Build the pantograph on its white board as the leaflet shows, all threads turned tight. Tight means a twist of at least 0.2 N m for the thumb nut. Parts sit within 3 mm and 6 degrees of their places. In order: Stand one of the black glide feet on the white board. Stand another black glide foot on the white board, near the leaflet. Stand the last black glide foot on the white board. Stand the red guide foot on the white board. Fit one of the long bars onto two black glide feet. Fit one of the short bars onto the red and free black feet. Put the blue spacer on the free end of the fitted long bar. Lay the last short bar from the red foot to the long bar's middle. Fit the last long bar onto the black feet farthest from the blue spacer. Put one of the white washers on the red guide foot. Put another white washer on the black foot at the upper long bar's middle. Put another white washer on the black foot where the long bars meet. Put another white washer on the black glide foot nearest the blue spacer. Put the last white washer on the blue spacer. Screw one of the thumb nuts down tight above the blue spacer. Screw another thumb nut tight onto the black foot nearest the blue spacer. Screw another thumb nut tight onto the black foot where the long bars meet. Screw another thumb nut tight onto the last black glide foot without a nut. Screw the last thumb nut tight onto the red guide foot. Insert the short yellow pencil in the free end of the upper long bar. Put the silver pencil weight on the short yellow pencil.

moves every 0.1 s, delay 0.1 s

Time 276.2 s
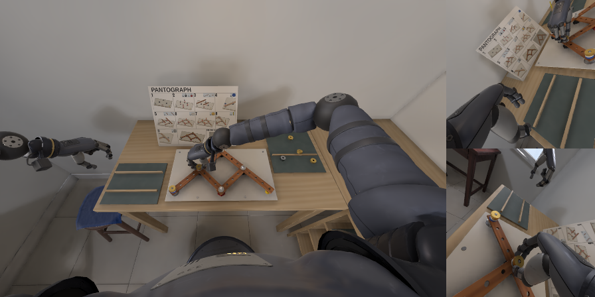C552 R475640333500600500404500529017t515531624i524563625m506565625r490541557l478542552e573561325 L383619327500600500445500417041t515481624i524425625m506425625r490460565l479461559e364547233 E491553

R500500500500535500500r500502499
R500500500500542499500
R500500500500550499500e478531495
R500500500500553500500
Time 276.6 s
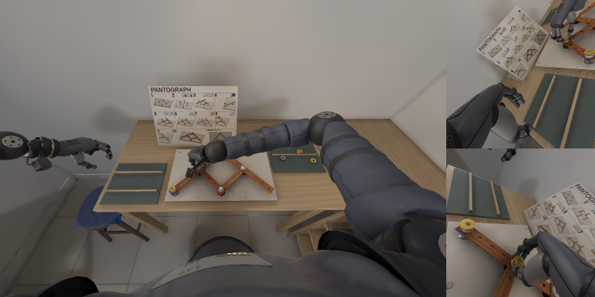C552 R475639333500600500440500580017t516531624i524563625m506565625r490543556l478542551e569574322 L383619327500600500445500417041t515481624i524425625m506425625r490460565l479461559e363547233 E491553

R499500500500554500500e459526494
R499500500500554499500
R500500500500554499500t503521493i498490497m499490496e452522488
R500499500500554499500t501508498i499496499m500496499
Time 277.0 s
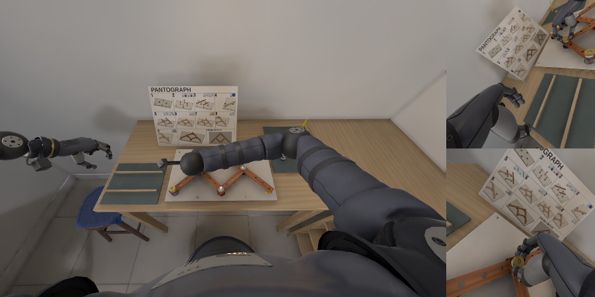C552 R475640333499600500518500598017t516531624i524563625m506564625r490543556l478542551e551585318 L383619327500600500445500417041t515481624i524425625m506425625r490460565l479461559e363547233 E491553

R500500500500551499500t500499500i500501500m500501500e456510488
R500500499500533499500t500498500i500502500m500502500
Rt500498500i500503500m500503500e490497499
Rt500497500i500504500m500503500
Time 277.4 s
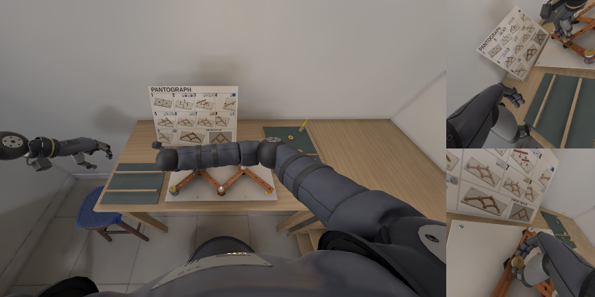C552 R475640333500600500563499577022t515529624i524566625m506567625r490543556l478542551e539587315 L383619327500600500444500417041t515481624i524425625m506425625r490460565l479461559e364547233 E491553

hold
R500500500500498500500t500497500m500501500r500499502l500499501
R500500501500480500500r500497503l500500503e514483512
R500500501500459500500t500498500r500498506l500499503e531472520
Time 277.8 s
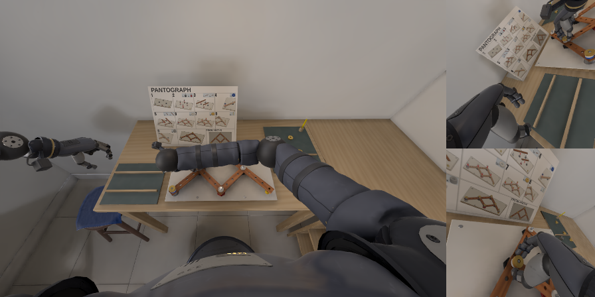C552 R475640333500600501553499585028t515526624i524569625m506569625r490542558l478541552e541584317 L383620327500600500445500417041t515481624i524425625m506425625r490460565l479461559e364547233 E491553

R502500500499449500500r500499504l501497504
R503500499499447500500i500501500r500500503l501498505
R502499499500447501500r500500502
R501499499500447501500r500500502
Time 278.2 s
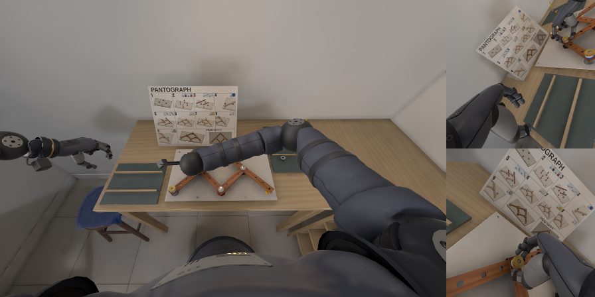C552 R475640333500600500476500597029t515525624i524569625m506569625r490540562l479539558e559574323 L383619327500600500444500417041t515481624i524425625m506425625r490460565l479461559e363547233 E491553

R500499500500447500500r500500502l500500502e538475504
R500500501499448500500r500500502
R501499501499454501500r500500502e517469504
R501499501499460501500r500500502
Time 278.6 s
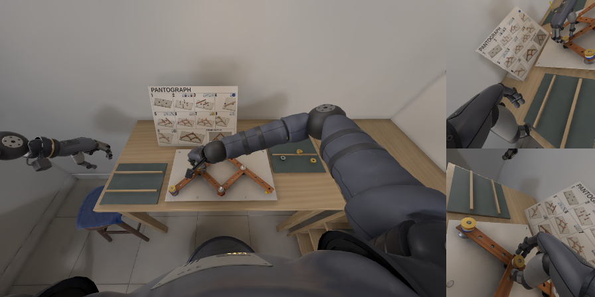C552 R475640333501600500415501553029t515525624i524570625m506569625r490540565l479539560e571562325 L383619327500600500445500417041t515481624i524425625m506425625r490460565l479461559e363547233 E491553

R500499500499464501500e491459506
R499499501499472501500
R499499502500479501500e486476503 Le500500501
R499499502501481501500e497499500 Le500503500
